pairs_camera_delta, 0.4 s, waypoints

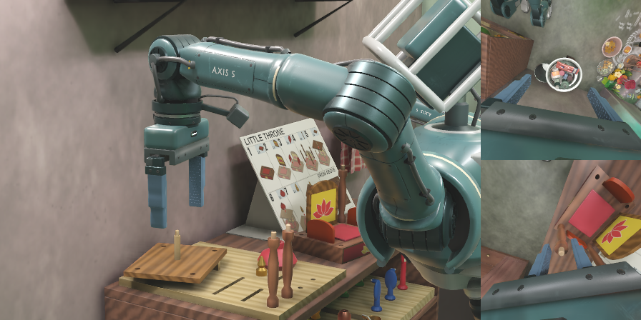R 356 47 2007, 0 98 19, -100 1 -7, 40. L -86 67 1118, 0 98 20, -36 18 -91, 110. Base. Camera 1403, 0 -98 -20

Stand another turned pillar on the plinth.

R: position x=-30 y=-41 z=-49 rotation rx=+0.5 ry=+0.0 rz=+0.7 | L: position x=+0 y=+0 z=+0 | base forward=+0 left=-1 turn_left=+0.0
